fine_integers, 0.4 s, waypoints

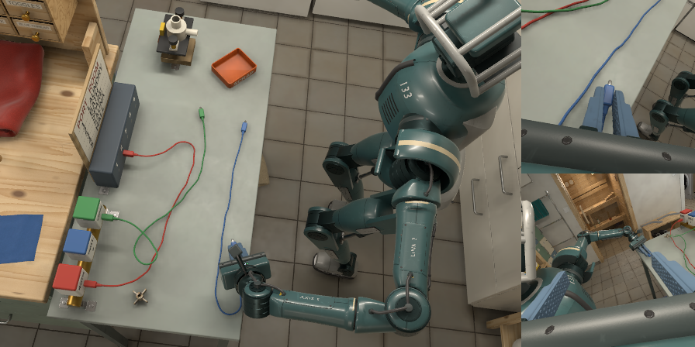R 304 -80 1304, -14 98 -17, 98 11 -17, 110. L 379 466 916, 41 -61 -67, -82 -57 1, 13. Base. Camera 319 807 2098, 5 -43 -90, -95 -31 9
30353,-8041,130429,-13137,-12716,-9035,11000,37861,46636,91619,22743,-11920,10011,1280,0,0,0

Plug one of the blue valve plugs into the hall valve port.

30334,-8057,130434,-13136,-12717,-9038,11000,43243,49182,99335,25396,-8069,11158,0,20,1,-4
